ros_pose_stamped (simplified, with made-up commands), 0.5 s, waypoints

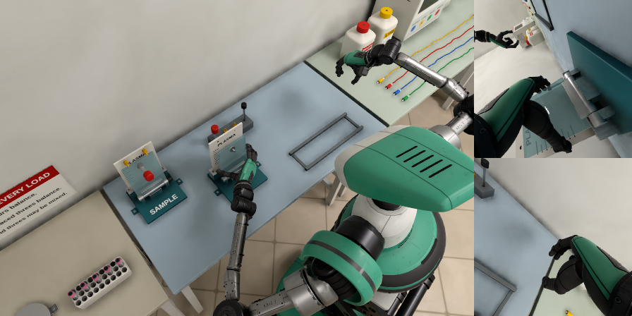R 425 -465 194, 4 -6 -100, 99 -9 4, 46, tips 15 17 124, 24 77 125, 7 77 125, -10 40 66, -22 39 60. L 551 52 105, 95 -18 -25, 19 98 1, 96, tips 16 22 118, 21 -115 118, 4 -113 122, -13 -114 118, -28 -108 100. Base. Camera 79 531 1201, 36 -38 -85, -76 -65 -3
right_pose: {position: {x: 0.4249, y: -0.4653, z: 0.1943}, orientation: {x: 0.739, y: 0.672, z: -0.006, w: 0.035}}
right_gripper: {position: 0.0455}
right_thumb: {thumb_x: 0.0150, thumb_y: 0.0167, thumb_z: 0.1240}
right_index: {index_x: 0.0239, index_y: 0.0772, index_z: 0.1252}
right_middle: {middle_x: 0.0066, middle_y: 0.0772, middle_z: 0.1252}
right_ring: {ring_x: -0.0098, ring_y: 0.0402, ring_z: 0.0661}
right_little: {little_x: -0.0216, little_y: 0.0391, little_z: 0.0596}
left_pose: {position: {x: 0.5506, y: 0.0516, z: 0.1047}, orientation: {x: 0.078, y: 0.786, z: -0.052, w: 0.611}}
left_gripper: {position: 0.0960}
left_thumb: {thumb_x: 0.0157, thumb_y: 0.0219, thumb_z: 0.1181}
left_index: {index_x: 0.0210, index_y: -0.1153, index_z: 0.1177}
left_middle: {middle_x: 0.0037, middle_y: -0.1133, middle_z: 0.1221}
left_ring: {ring_x: -0.0130, ring_y: -0.1138, ring_z: 0.1180}
left_little: {little_x: -0.0282, little_y: -0.1077, little_z: 0.1001}
base: {forward: 0.0000, left: 0.0000, turn_left: 0.000}

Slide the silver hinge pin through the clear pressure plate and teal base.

right_pose: {position: {x: 0.4243, y: -0.4648, z: 0.1944}, orientation: {x: 0.739, y: 0.672, z: -0.006, w: 0.036}}
right_gripper: {position: 0.0459}
right_thumb: {thumb_x: 0.0151, thumb_y: 0.0163, thumb_z: 0.1240}
right_index: {index_x: 0.0238, index_y: 0.0773, index_z: 0.1251}
right_middle: {middle_x: 0.0066, middle_y: 0.0775, middle_z: 0.1252}
right_ring: {ring_x: -0.0098, ring_y: 0.0402, ring_z: 0.0655}
right_little: {little_x: -0.0211, little_y: 0.0383, little_z: 0.0590}
left_pose: {position: {x: 0.5082, y: 0.1070, z: 0.1663}, orientation: {x: 0.077, y: 0.781, z: -0.053, w: 0.617}}
left_thumb: {thumb_x: 0.0149, thumb_y: 0.0279, thumb_z: 0.1134}
left_index: {index_x: 0.0211, index_y: -0.1209, index_z: 0.1146}
left_middle: {middle_x: 0.0037, middle_y: -0.1230, middle_z: 0.1149}
left_ring: {ring_x: -0.0130, ring_y: -0.1226, ring_z: 0.1119}
left_little: {little_x: -0.0286, little_y: -0.1185, little_z: 0.0915}
base: {forward: -0.0001, left: 0.0000, turn_left: 0.000}
